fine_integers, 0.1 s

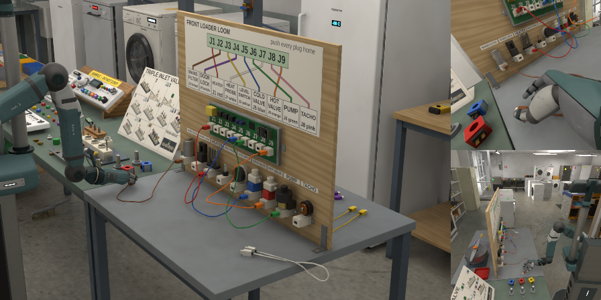R -47 555 34, -66 61 -44, 68 73 -2, 18, tips 15 24 125, 15 69 125, 6 44 74. Base. Camera 2333 -55 995, -87 37 -33, 39 92 -1
-4715,55498,3418,-7673,-19075,-4533,1804,1489,2357,12451,1493,6931,12533,597,4392,7408,0,0,0

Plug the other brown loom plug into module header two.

-4959,55601,1471,-7628,-19096,-4520,1778,1459,2336,12447,1438,6933,12525,587,4387,7413,-5,0,0
